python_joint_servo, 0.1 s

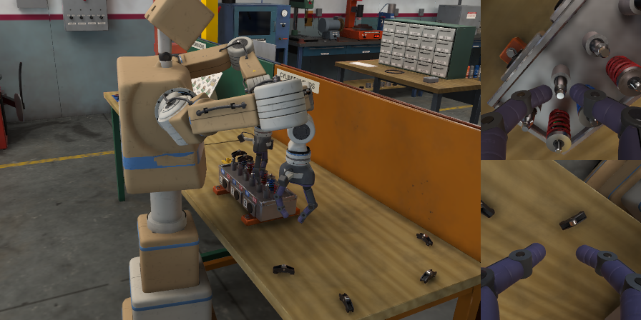R joints 126 58 -121 132 -78 14 30, 292 -351 202, 0 0 -100, -66 75 0, 27, tips 0 -22 146, 0 22 146. L joints 108 -6 -113 97 -63 16 68, 326 34 143, -2 0 -100, 57 82 -2, 15, tips 0 16 145, 0 -16 146. Torso joints 595. Base. Camera -116 -1287 750, 25 90 -37, 97 -26 3
right.servo_j([2.205, 1.006, -2.110, 2.301, -1.363, 0.244, 0.515])
right.gripper.move(0.027)
right.move_thumb(0.000, -0.022, 0.146)
right.move_index(0.000, 0.022, 0.146)
left.servo_j([1.884, -0.099, -1.967, 1.685, -1.103, 0.275, 1.183])
left.gripper.move(0.015)
left.move_thumb(0.000, 0.016, 0.145)
left.move_index(0.000, -0.016, 0.146)
torso.move(0.595)
base.move(0.000, 0.000, 0.000)

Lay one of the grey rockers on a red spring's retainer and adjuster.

right.servo_j([2.209, 1.014, -2.175, 2.226, -1.339, 0.223, 0.343])
right.gripper.move(0.015)
right.move_thumb(0.000, -0.018, 0.144)
right.move_index(0.000, 0.015, 0.144)
left.servo_j([1.944, -0.051, -1.928, 1.729, -1.132, 0.321, 1.183])
left.gripper.move(0.018)
left.move_thumb(0.000, 0.017, 0.145)
left.move_index(0.000, -0.017, 0.146)
